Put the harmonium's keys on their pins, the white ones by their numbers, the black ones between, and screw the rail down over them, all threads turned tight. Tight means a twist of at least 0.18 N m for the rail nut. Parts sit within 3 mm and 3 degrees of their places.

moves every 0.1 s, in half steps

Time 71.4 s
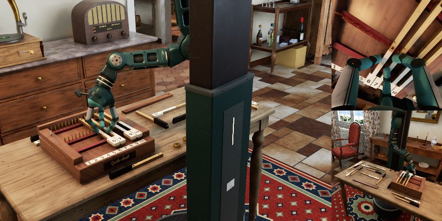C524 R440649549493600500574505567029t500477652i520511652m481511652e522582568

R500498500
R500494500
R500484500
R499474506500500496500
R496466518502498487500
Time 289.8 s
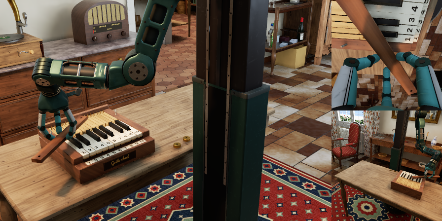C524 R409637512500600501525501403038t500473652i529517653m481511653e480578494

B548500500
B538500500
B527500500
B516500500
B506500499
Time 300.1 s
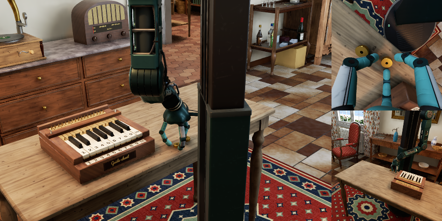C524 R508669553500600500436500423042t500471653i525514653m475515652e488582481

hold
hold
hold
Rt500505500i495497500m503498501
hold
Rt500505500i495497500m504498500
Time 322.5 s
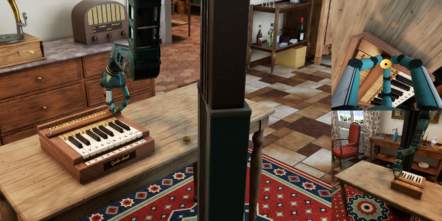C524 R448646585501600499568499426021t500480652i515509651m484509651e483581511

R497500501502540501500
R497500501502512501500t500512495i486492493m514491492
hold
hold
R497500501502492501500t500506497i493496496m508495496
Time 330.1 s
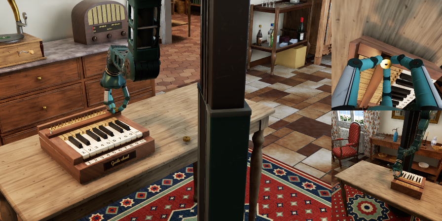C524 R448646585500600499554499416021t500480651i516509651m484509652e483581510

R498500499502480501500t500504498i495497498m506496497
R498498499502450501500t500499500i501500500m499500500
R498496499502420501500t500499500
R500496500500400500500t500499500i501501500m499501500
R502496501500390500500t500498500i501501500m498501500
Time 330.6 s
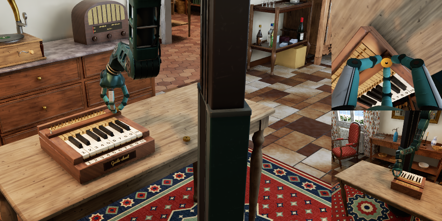C524 R448645585501600500589499455025t500478652i518510652m483510652e483580514

R500498504501386503500
R498500504499384502500i500500499
R499502502500384500500t500501500i500500499
R499502502500384500500t500501500i501501500m498501500
R500502500500384500500t500499500i502501501m497502500
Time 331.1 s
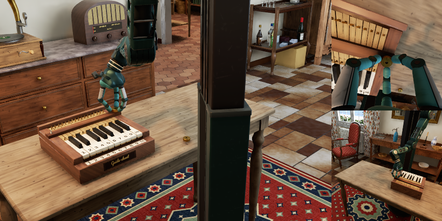C524 R448645585500600501589499546028t500477652i519511651m481511652e479573532

R500500500500384500500i502501501
R500502500500384500500t500498501i502501501
R499502502501384498500
R497502501501384498500
R497502501501384498500i501501500
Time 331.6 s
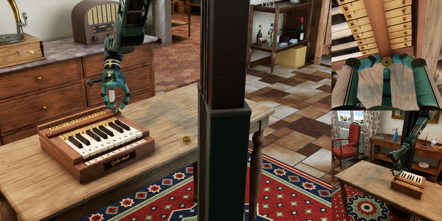C524 R448644585500600502503498600033t500475652i521512652m478513652e470563545

R498502499501384498500
R498502499501384498500
R498502499501384498500
R500502500499384497500
R500502500499384497500
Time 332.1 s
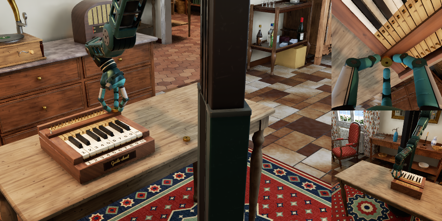C524 R448644585499600501409499542034t500475653i522513652m478513652e464566538

R500504500501384498500
R501504498501384498500
R501502498501384498500
R501502498500384500500
R501504498498384499500
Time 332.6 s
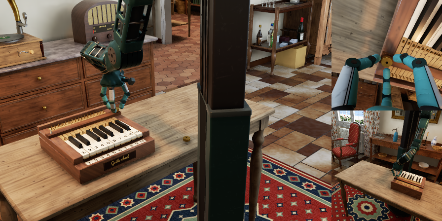C524 R448644585499600500419500441034t500475653i522513652m478513652e471576521

R501506498500384500500
R500506500500384500500
R502506501502390501500
R502506501502400501500
R502506501502414501500
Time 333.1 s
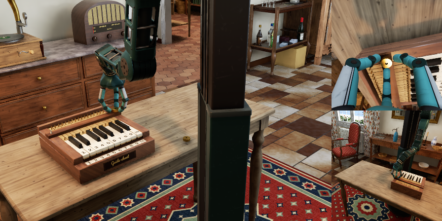C524 R448645585500600500506500400034t500475653i522513652m478513652e481581510

R501504503502448501500
hold
hold
R501504498t500501500
Rt500505500i496498500m504498500
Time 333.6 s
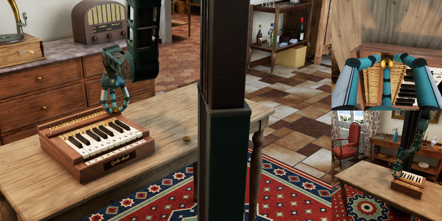C524 R448645585500600501528501404034t500475653i522513652m478513652e482581509

R501502498498506499500t500505500
R501502498498526499500t500504500m504498500
R498504499500550500500t500502499m502499499
R498504499500574500500t500507497i493496497m507496497
R500502500500592500500t500510495i489494494m511494494
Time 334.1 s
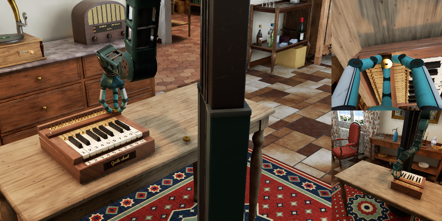C524 R448646585500600500496500400024t500479652i518510652m482510652e480581511

R500502500500604500500t500511495i489493494m511493494
R498502499500612500500t500511495i489493494m513493493
R498500499501614498500t500513494i486492492m516491491
R499500502501614498500t500514493i484491491m517490490
R499500502500614500500
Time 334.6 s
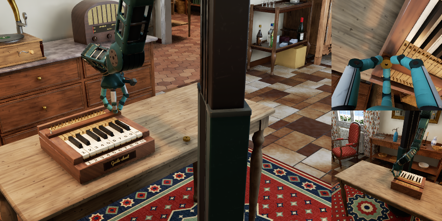C524 R448646585500600500420500440021t500481652i516509651m483510651e470576523

R499500502501614503500
R499500502499612502500
R499500502499614502500
R499500502499614502500
R502500501499614502500
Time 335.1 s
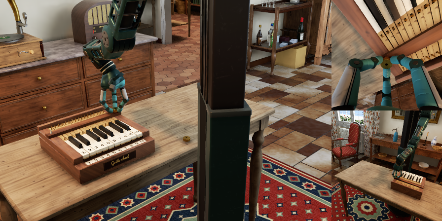C524 R448646585499600501412499548021t500481651i516509651m483510651e463565539

R502500501499614502500m518489490
R502500501499614502500
R502500501499612502500
R502500501498612504500
R502500501500614504500
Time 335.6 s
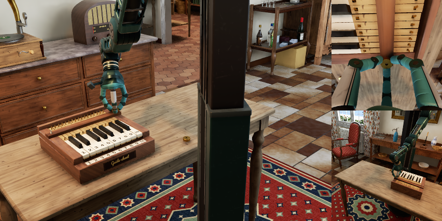C524 R448646585500600501485499599021t500481651i516509651m483510651e469563545

R502500501501614503500
R503500499499614502500
R503500499499614502500
R503500499501616503500
R501500498501616503500
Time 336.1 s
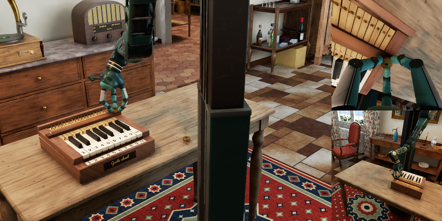C524 R448646585501600500577499564021t500481651i516509651m484509651e479573533

R501500498502616501500
R501500498502614501500
R501500498502614501500
R502500496502614501500
R500500496504610500500
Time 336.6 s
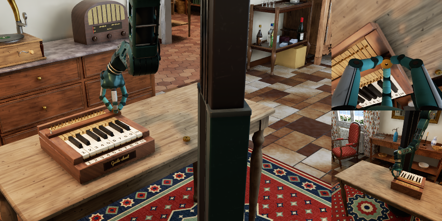C524 R448646585501600498590499457021t500481651i516509651m484509651e483580516

R499500497504602500500
R499500497504578502500
R499500497502542501500
hold
hold
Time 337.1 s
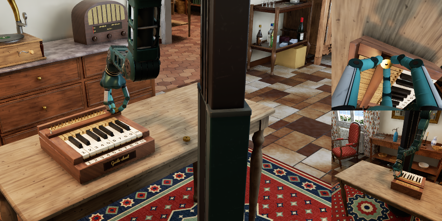C524 R448646585500600499554499416021t500481651i516509651m484509651e483581510

hold
R499500497503492499500t500508497i491495496m510494495
R498500499502478501500t500501500i499500500m501499500
R499498497502450501500t500499500i501500500m499500500
R501498498502422501500t500499500i501501500m499501500
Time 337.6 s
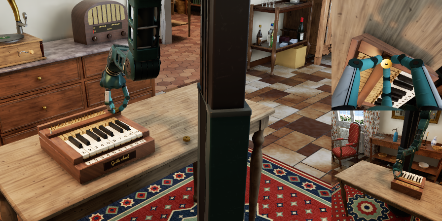C524 R448646585500600499563499422023t500480652i517510652m483510652e483581511

R500498500502402501500t500499499i501501499m498501499
R499496502501394503500t500500499m498501500
R499496502501392503500t500499499
R501498503500390500500t500499500
R501502503500390500500
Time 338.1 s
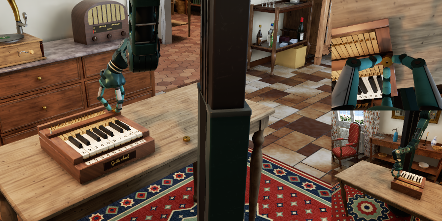C524 R448645585501600501599499511028t500477651i519511651m481511651e482577524

R499502502500390500500i501500500
R499502502500392500500t500499501i502501501m498501501
R500500500500392500500t500498501
R500502500500392500500i502501501m498501501
R498502499500390500500m498501500
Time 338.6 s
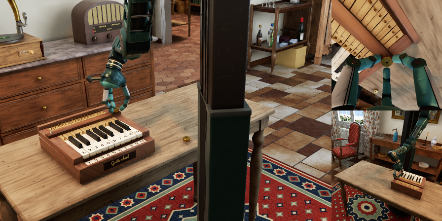C524 R448645585500600501553499585031t500476652i520512652m480512652e475568540

R497502501501390498500t500499500
R497502501501392498500
R498502499501392498500
R498502499501390498500
R500504500501392498500
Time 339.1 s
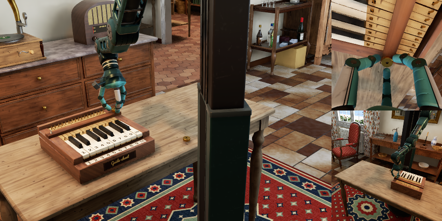C524 R448645585499600502449498586034t500475652i521512652m478513652e466563544

R500506500501392498500
R500508500501390498500
R498506499499392497500
R500506500499424497500
R500504500501466498500
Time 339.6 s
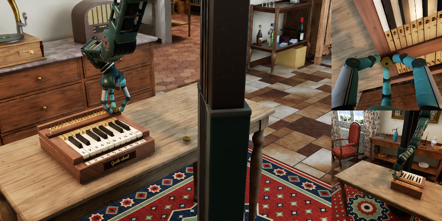C524 R448645585499600501401499516034t500475652i521512652m478513652e464569534

hold
R499502502500500500500
hold
Rt500501500
R500504500500502500500t500505500i497498500m503498500
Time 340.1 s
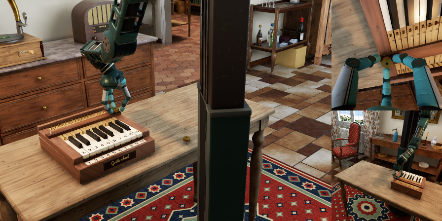C524 R448645585500600501400500509034t500475652i521512652m478513652e464569533

R500504500500504500500
R500502500500506500500t500505500
R499502502500508500500t500505500i497498500m503498500
R499502502500514500500t500505500i497498500m503498500
R497502501500520500500t500499500i501500500m503498500
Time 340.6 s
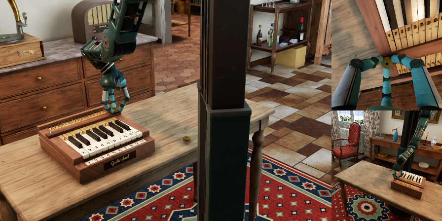C524 R448646585500600501401500516024t500481653i518511653m482511652e464568534

R497504501502548501500t500506497i493496497m507496497
R499504502501584503500t500516492i482489490m517490490
R500502500499604502500t500520490i479487487m520488487
R500502500499610502500
R500500500499612502500t500518491i481489489m519489489
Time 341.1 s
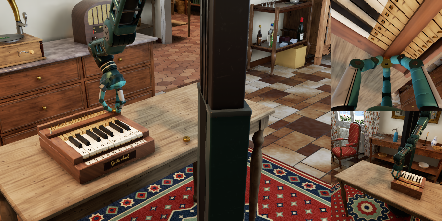C524 R448646585500600502429498570021t500482652i516509651m484509651e464562544

R502500501499612502500
R500500500499600502500m518489489
R500500500499588502500t500519490i481488488m519489488
R500502500499580502500t500521489i478486486m522487486
R500502500499576502500t500524487i475485483m525485484
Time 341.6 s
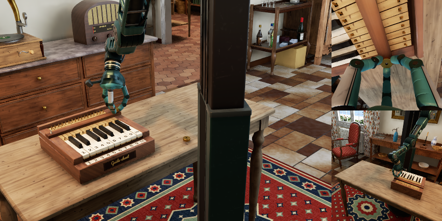C524 R448646585500600501519499598021t500482652i516509651m484509651e472565544

R500502500499576502500t500525486i474484482m526484482
R500502500499578502500i474484482m526484482
R498502504500578500500i473483481m525485482
R499502506500578500500i472482481m525485483
R499504506500578500500t500522487i471482480m524485483
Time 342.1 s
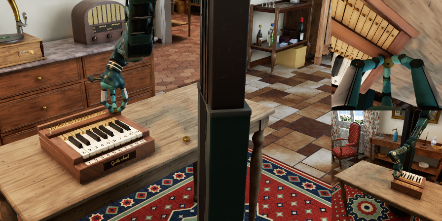C524 R448646584500600500572500569020t500484651i518510652m485509651e478572535

R501504507502578501500i471482480m525485483
R504504502501578498500
R505504498501578498500t500521488i475484482m529483481
R506504496501580498500
R504504495500580500500
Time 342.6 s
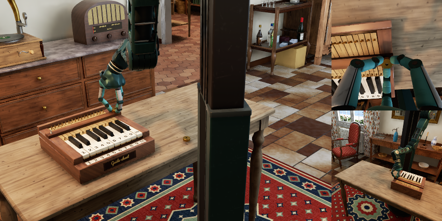C524 R448646585500600500600500500020t500483652i516509651m483510652e482578523

R503506499501580498500
R504506502501578498500t500523487i472483480m525485482
R505504504501568498500i471482480m524486483
R504504500501554498500i471482480m526485482
R502504496501538498500t500521488i473483481m528483481
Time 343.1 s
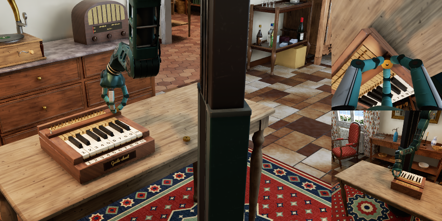C524 R448646586499600499584500446020t500484651i516509651m482511652e483581514

R500504496501524498500
R500506496501516498500
R500506500501512498500
hold
hold
